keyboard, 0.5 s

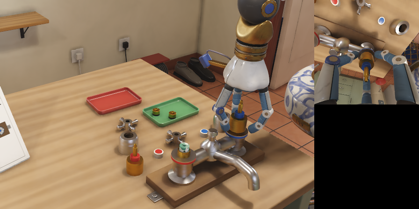R 190 460 741, -1 100 -1, 88 1 47, 45, tips 0 -30 147, 26 15 147, -27 16 147. Camera 556, 2 50 87, 100 -4 0

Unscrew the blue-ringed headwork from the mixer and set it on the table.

> x16 thumb 0 11 1 index -6 -3 0 middle 8 -5 0
